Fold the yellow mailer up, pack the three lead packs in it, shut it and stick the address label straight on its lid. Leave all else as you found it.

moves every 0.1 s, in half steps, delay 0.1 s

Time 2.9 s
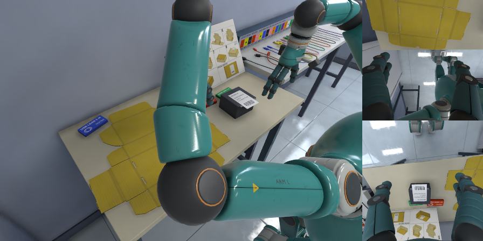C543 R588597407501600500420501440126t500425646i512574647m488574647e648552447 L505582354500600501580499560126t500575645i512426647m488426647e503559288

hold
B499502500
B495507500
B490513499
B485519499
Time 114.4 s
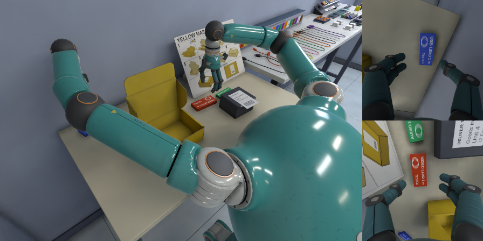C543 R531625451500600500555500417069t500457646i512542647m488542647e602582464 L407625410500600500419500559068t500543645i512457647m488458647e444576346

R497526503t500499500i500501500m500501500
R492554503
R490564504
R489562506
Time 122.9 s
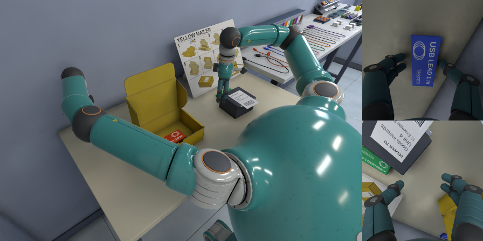C543 R543625437500600500480500402077t500452646i512546647m488546647e612577463 L405651412501600500419500559069t500543645i512458646m488457646e442588348

R538500600501552498500
R538502600503552499500
R537510598502552501500
R536522591500548500500
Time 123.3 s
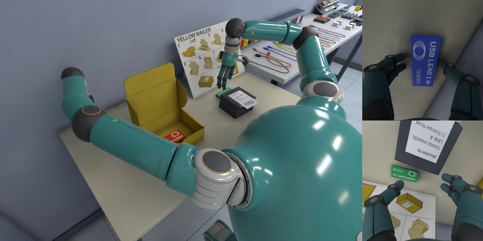C543 R552624459500600500443500418077t500452646i512546647m488546647e625578462 L405651412501600500419500559069t500543645i512457646m488457646e442588348

R523556564501532498500
R511580531503516499500
R502558510502506501500
Li500500501
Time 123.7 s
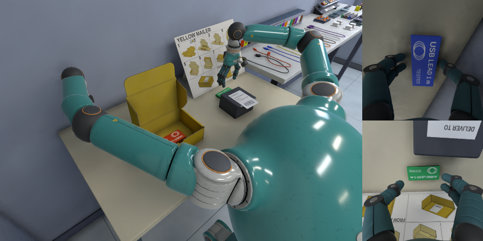C543 R557635473500600500424500435077t500452646i512546647m488546647e630582462 L405651412501600500419500559069t500543645i512457646m488457646e442588348

hold
hold
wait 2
L499502502t500495500i500505500m500505500
L497500501
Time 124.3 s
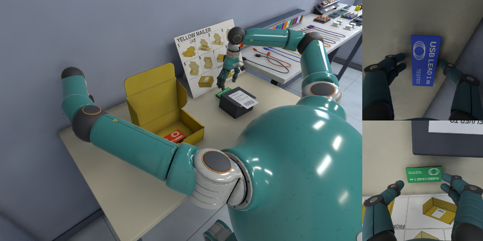C543 R557638474500600500424500435077t500452646i512546647m488546647e631583462 L405651412501600500419501559069t500543645i512457647m488457647e442588348

Lt500495500m500505500
Lt500495500i500505500m500505500
L499500502t500495500i500505500m500505500
Lt500495500i500505500m500505500
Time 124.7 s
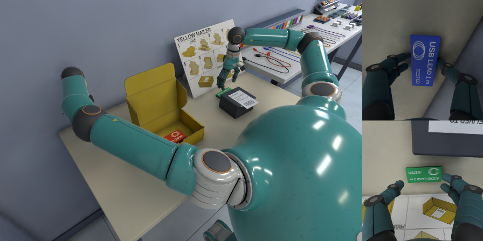C543 R557638474500600500424500435077t500452646i512546647m488546647e631583462 L405651412501600500419500559059t500537646i512462647m488462647e442588348

Lt500495500i500505500m500505500
Lt500495500i500505500m500505500
Lt500498500i500505500m500505500
Li500501500m500501500
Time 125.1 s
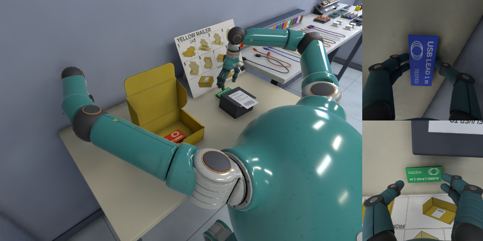C543 R557638474500600500424500435077t500452646i512546647m488546647e631583462 L405650412500600500419500559048t500532646i512467647m488467647e443588349

L500498500t500494499i500503499m500503499
L501482498t500490498i500506499m500506499
L502460496t500487497i500508498m500509498
L508434492t500489497i500509498
L511422489t500488497i500510498m500510498
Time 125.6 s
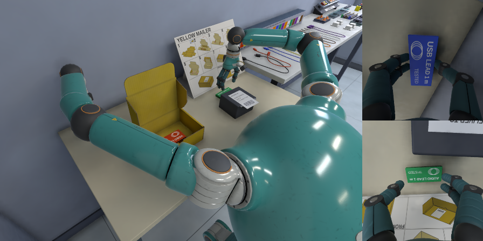C543 R557638474500600500424500435077t500452646i512546647m488546647e631583462 L405646412500600500419500559046t500531646i512467647m488468647e442586348

L506444492
hold
hold
hold
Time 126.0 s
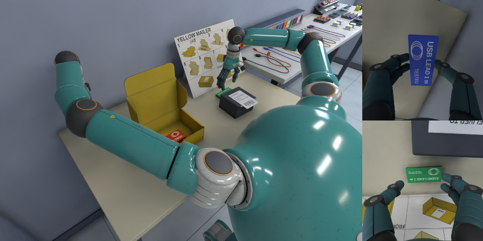C543 R557638474500600500424500435077t500452646i512546647m488546647e631583462 L406635410500600500419500559046t500530645i512468647m488468646e442580345

hold
hold
L513462484500502500500
L530428465
L546440441500504500500
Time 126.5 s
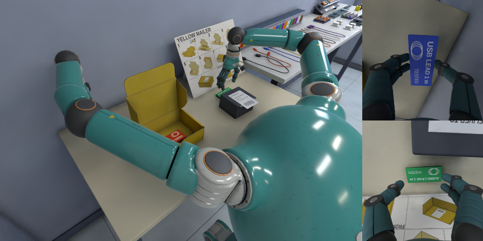C543 R557638474500600500424500435077t500452646i512546647m488546647e631583462 L407632409500600500420500560046t500530645i512468647m488468646e442579343

L562474424498508499500e484474394
L567492417500510500500e487482391
L569500418501510498500e495486396
L569502416499510497500
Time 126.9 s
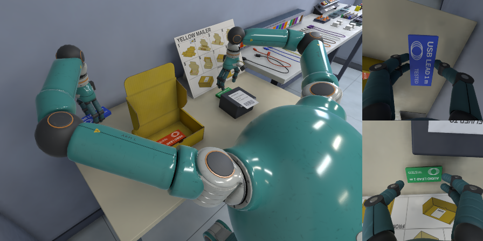C543 R557638474500600500424500435077t500452646i512546647m488546647e631583462 L420624394499600500423499564046t500530645i512468647m488468646e439572322

L570500414499510497500
L570500414499508497500
L570502414499508497500
L569502416495510496500
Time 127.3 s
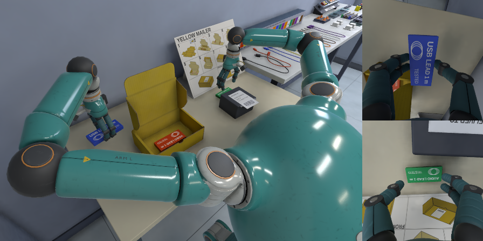C543 R557638474500600500424500435077t500452646i512546647m488546647e631583462 L435624375499600500427499569046t500530645i512468647m488468646e440572301

L572502415492510492500
L576500417485510485500
L582500423478508480500
L593502463474508478500
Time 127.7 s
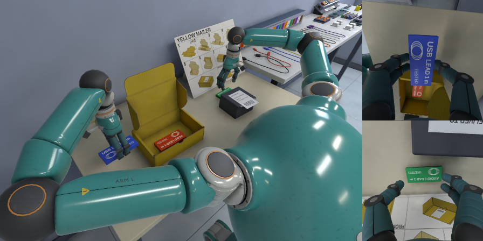C543 R557638474500600500424500435077t500452646i512546647m488546647e631583462 L451625356504600495433507574046t500530645i512468647m488468646e444573286

L600502509476508479500
L596502546485506485500e477480592
L588502565e484476602
L582502573501502498500e490478606
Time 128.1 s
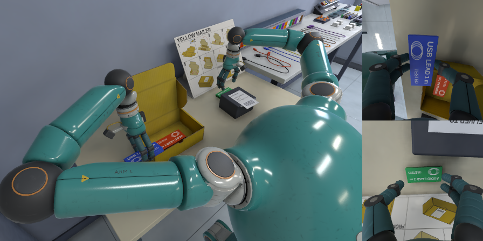C543 R557638474500600500424500435077t500452646i512546647m488546647e631583462 L470625353515597479438526575046t500530645i512468647m488468646e441571296

L575502581506504502500e497480607
L551502595514502508500e506480600
L525506606522500516500
L506524600526500520500
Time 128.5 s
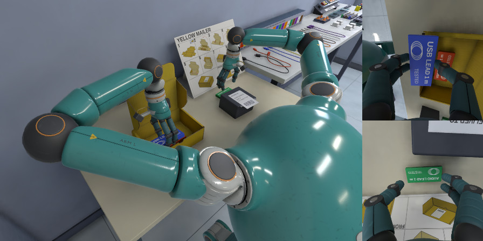C543 R557638474500600500424500435077t500452646i512546647m488546647e631583462 L487625373513598482440522577046t500530645i512468646m488468646e441566320

R500500500 L497546585528500520500
L494574552521500513500
L494588519
L495570502e492526508
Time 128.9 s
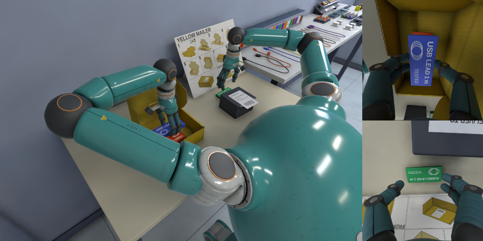C543 R557638474500600500424500435077t500452646i512546647m488546647e631583462 L488635391500600499438501579046t500530645i512468646m488468646e442568333

L496540498
L499516497
hold
hold
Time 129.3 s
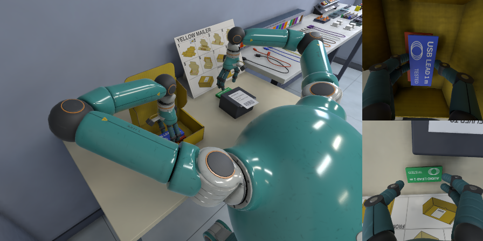C543 R557638474500600500424500435077t500452646i512546647m488546647e631583462 L487646391500600500438500579046t500530645i512468646m488468646e441572335

hold
L500500500
R500502500t500492500i500509500m500509500 Lt500494499i500505500m500505500
R500504500t500482500i500517500m500517500 Lt500499500i500501500m500501500
R498506499t500483500i500518500m500519500 L500476500t500502500i500499500m500499500
R498508499t500488499 L501430498t500502500i500497500m500497500
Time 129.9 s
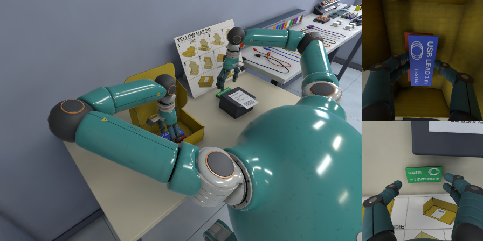C543 R557638474500600500424500435093t500444646i512554647m488554647e631583462 L487645391500600500438500579047t500531646i512467647m488468647e441572335

R498506499 L503406482493500495500t500503500i500496500m500496500
R498506499 L508416456484500487500
R498506499 L504442428477500482500t500503500i500499500m500499500e499480450
R498506499 L499474404474500480500
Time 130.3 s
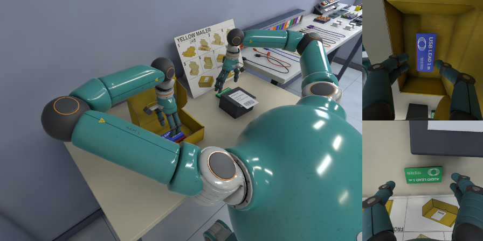C543 R557640474500600500424500435116t500433645i512566647m488567647e630584462 L488629386505600495438507579054t500535646i512464647m488464647e442567329

R498506499 L485492394476500484500
R498506499 L459498401485500489500
R498506499 L437498413492492492500
R498506499 L423498425493480495500
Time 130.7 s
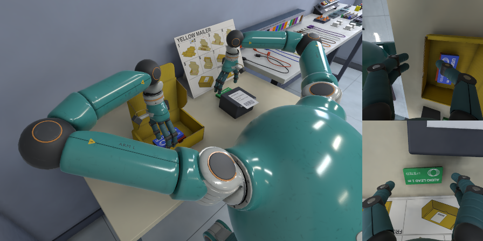C543 R557641474500600500424500435117t500432645i512566647m488567647e630585462 L484625365516597480440525576056t500536646i512464647m488464647e440568311

R498506499 L427500446497462497500
R499508502 L439502470505440498500
R499514502 L449502487512428498500
R500522500e500500500 L458500496515426495500
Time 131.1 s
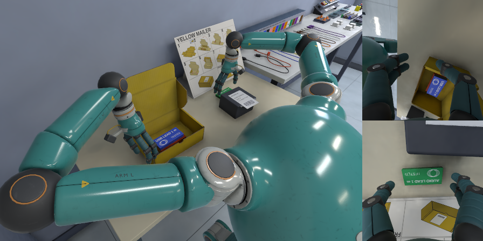C543 R556643474500600500424500435117t500432645i512566647m488567647e630585462 L469625353525596486422528556056t500536646i512464647m488464647e443573288

R500528500 L466502499511424489500
R500528500 L472504499504426480500
R500528500 L477504499500428474500e522516457
R500522500 L477502497497428471500
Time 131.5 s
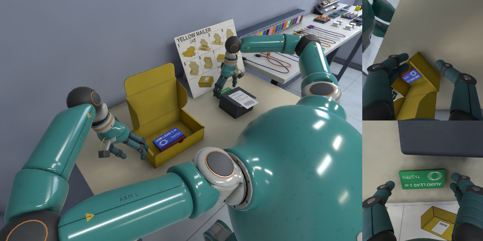C543 R556648473500600500424500435117t500432645i512566647m488567647e630586463 L462625353535593510406534507056t500536646i512464647m488464647e450575274

R500514500 L477502497498426469500
L478504495496426468500
Ri500501500 L484502496497444475500
L492502499498474488500
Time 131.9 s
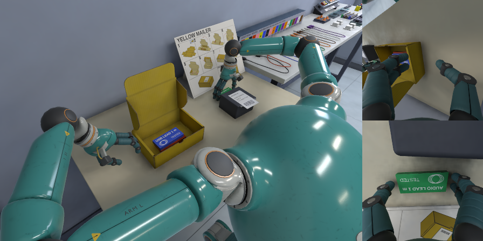C543 R556651473500600500424500435117t500432645i512566647m488567647e630587463 L458626353545584531427554458056t500536646i512464647m488464647e455578265

hold
L500500500
hold
R500502500i500500499
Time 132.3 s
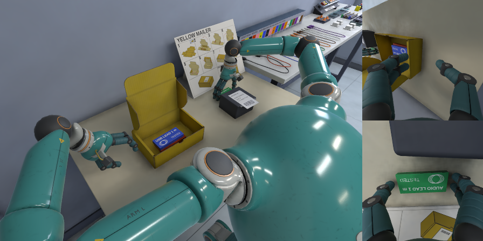C543 R556651474500600500424499435118t500432645i512567647m488567647e630587463 L457626353545582535436557449056t500536646i512464647m488464647e457578263

R500506500
Rm500499499
hold
Ri500500501m500499500
Ri500500501
hold
Rt500506500i500494500m500493500
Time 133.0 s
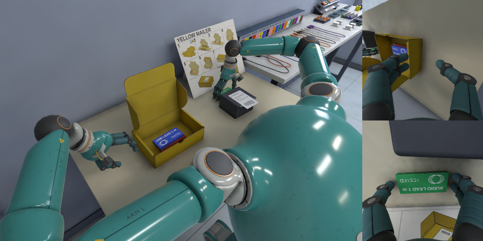C543 R556651474499600499424499435118t500432645i512567646m488567646e630588463 L457626353545582535435557450056t500536646i512464647m488464647e457578263

R500502500i500495500
R500500500i500494500m500494500
Ri500494501m500493501
Rt500502501i500494501m500493501
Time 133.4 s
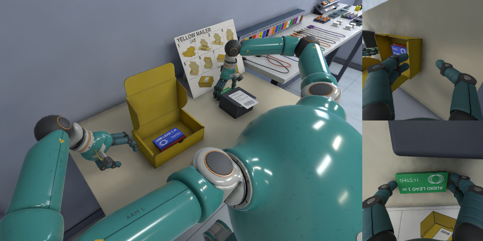C543 R556651473499600500424499435107t500438645i512563646m488561646e630588463 L457626353545582535435557450056t500536646i512464647m488464647e457578263

Rt500502500i500494500m500493500
Rt500503500i500495500m500494500
Rt500503500i500495500m500494500
Rt500499500i500494500m500498500
Ri500494500
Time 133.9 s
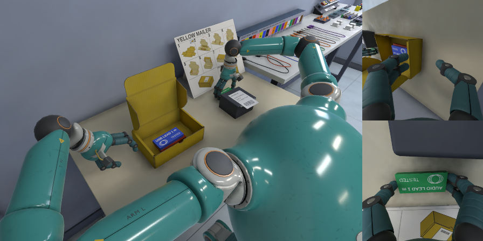C543 R556651473499600500424499435099t500440645i512557646m488555646e630588463 L457626353545582535435557450056t500536646i512464647m488464647e457578263

Ri500493501m500499501
R502490501i500493501
R502470501i500498501
R500444500t500508501i500498500m500495500
R498420499t500513501i500495500m500492500 L500500500
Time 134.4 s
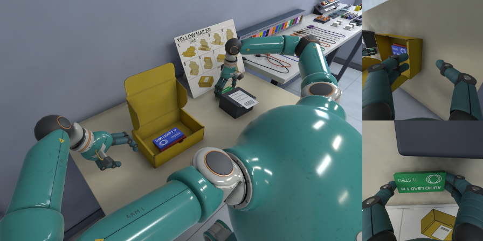C543 R556648474500600500424500435099t500438645i512552647m488554647e630587463 L457626353545582535435557450056t500536646i512464647m488464647e457578263

R498430499t500516501i500490500m500490500
R500464500t500514501
R500492500i500488501m500489501
hold
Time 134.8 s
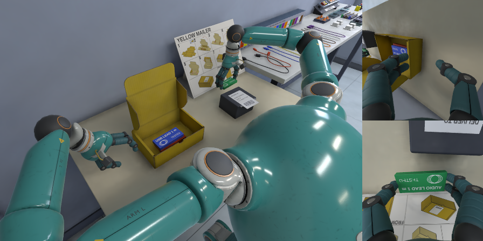C543 R556635473500600500424500435094t500442645i512553646m488553646e630582462 L457626353545582535435557450056t500536646i512464647m488464647e457578263

Ri500489500
hold
hold
R500502500
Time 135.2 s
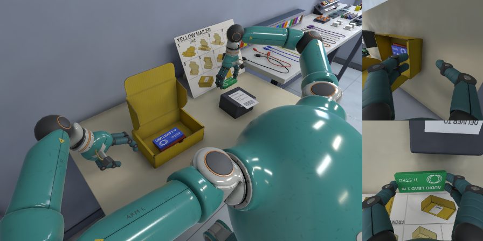C543 R556635473500600500424500435094t500441645i512552646m488552647e629582462 L457626353545582535435557450056t500536646i512464647m488464647e457578263

hold
hold
hold
R495462487
R487428469
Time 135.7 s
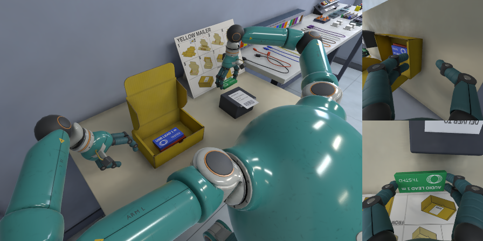C543 R556636473500600500424500435094t500441645i512552646m488552647e629583462 L457626353545582535435557450056t500536646i512464647m488464647e457578263

R473442439e474474500
R462476415500502500500e466482503
R456494404e455486505
R456498402500502500500e446490506
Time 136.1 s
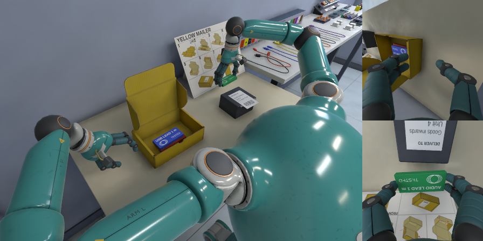C543 R551625461500600500423500436094t500441645i512552646m488552647e624578462 L457626353545582535435557450056t500536646i512464647m488464647e457578263

R458500403 Le498508499
R459500405
R465502423
R474500442499502502500
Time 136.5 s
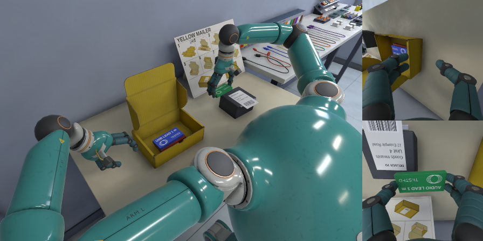C543 R542625439500600501423501436094t500441645i512552646m488552647e611576463 L457626353545582535435557450056t500536646i512464647m488464647e456579263

R478502450e466466488
R478500450e474416470
R477498447e473382450
R474498442e466378436
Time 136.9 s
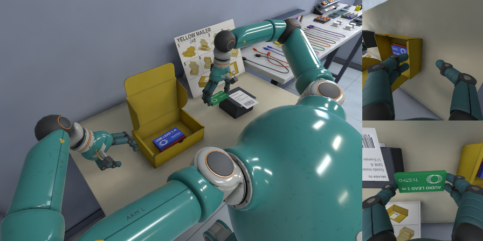C543 R536625427500600500422500437094t500441645i512552646m488552647e603567460 L457626353545582535435557450056t500536646i512464647m488464647e456579263

R473500439e458392429
R464502431e442404415
R451500421500502500500e426414402
R436500419e417442407
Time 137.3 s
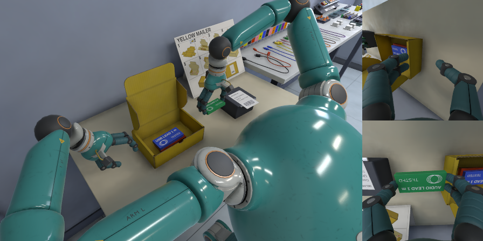C543 R529625413500600500422500437094t500441645i512552646m488552647e593542444 L457626353545582535435557450056t500536646i512464647m488464647e456579263

R425500425e414472421
R418502431e414492432
R414502436e419508440
R412502442
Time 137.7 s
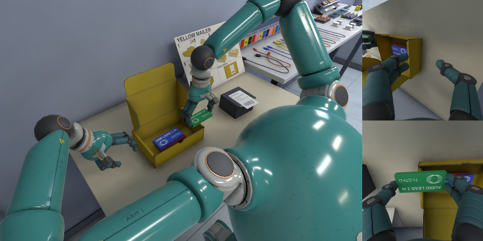C543 R514625396500600500421501438094t500441645i512552646m488552647e574534425 L457626353545582535435557450056t500536646i512464647m488464647e456579263

R411502452
R414512488
R422528526
R449556535
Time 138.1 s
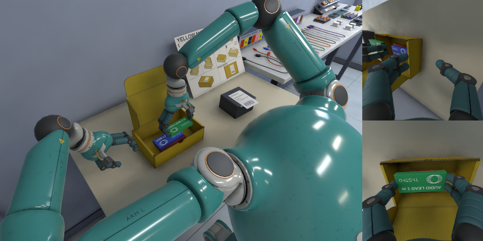C543 R494626387501600500422501438094t500441645i512552646m488552647e557541415 L457626353545582535435557450056t500536646i512464647m488464647e456579263

R478582521
R495572507
R502544501
R502518501
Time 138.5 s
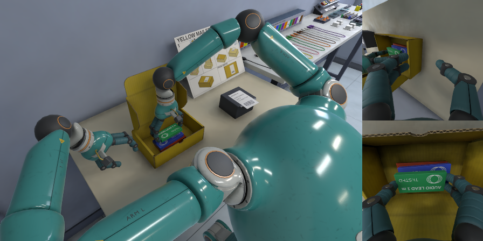C543 R487641392501600500422500438094t500441645i512552646m488552647e550551417 L457626353545582535435557450056t500536646i512464647m488464647e456579263

hold
R502506501
hold
Rt500512501i500492500m500492500
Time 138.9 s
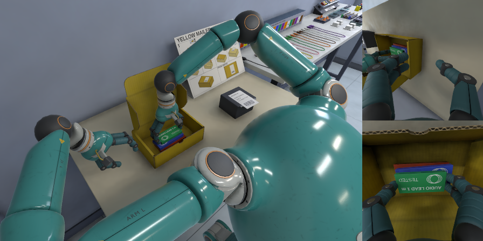C543 R487642392499600499421499438094t500441645i512552646m488552647e550551417 L457626353545582535435557450056t500536646i512464647m488464647e456579263

R502504501t500505500i500497500m500497500
R500502500t500499500i500501500m500501500
R500500500t500498500i500502500m500502500
R502496501t500497500i500503500m500503500
R503474499t500497500i500504500m500504500
R502448496t500494500i500509500m500508500
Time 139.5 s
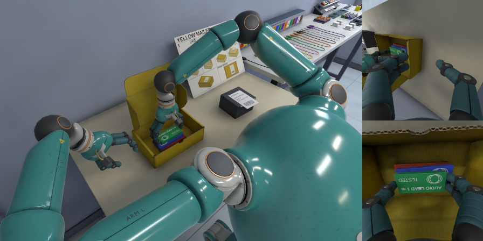C543 R487642392500600500421500438100t500438645i512555646m488555646e550551417 L457626353545582535435557450056t500536646i512464647m488464647e456579263

R504434495t500498500
R504434495i500505500m500505500
R502456496500502500500t500502500
R501484498
